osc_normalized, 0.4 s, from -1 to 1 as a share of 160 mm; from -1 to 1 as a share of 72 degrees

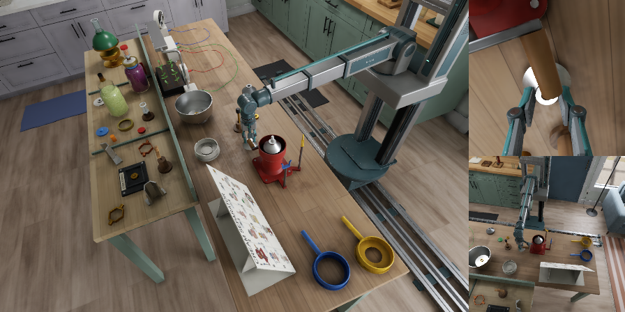R 841 36 53, 0 0 -100, 96 -26 0, 31. Camera 1167 917 1071, -16 -62 -77, -93 36 -9

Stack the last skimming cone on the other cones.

[-0.231, -0.011, 0.413, 0.000, 0.000, 0.000, 1.00]
